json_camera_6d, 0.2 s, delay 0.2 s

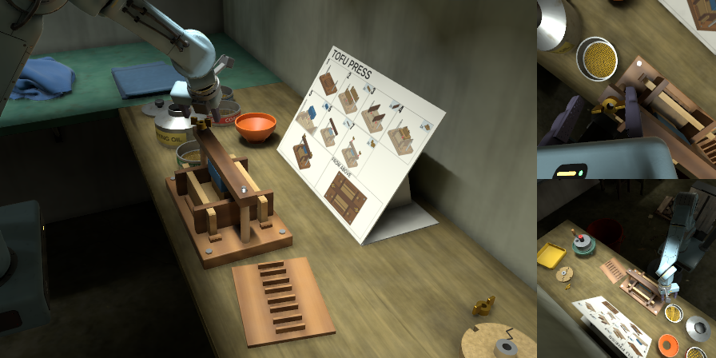R -122 -142 1137, 13 52 84, 96 15 -25, 64. Camera 669, 0 -84 -54
{"arm": {"position": [-0.122, -0.142, 1.137], "rotation": [0.259, -0.838, 0.480, 0.956, 0.153, -0.248], "gripper": 0.064}}

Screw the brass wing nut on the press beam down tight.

{"arm": {"position": [-0.130, -0.148, 1.144], "rotation": [0.295, -0.645, 0.705, 0.954, 0.160, -0.253], "gripper": 0.064}}
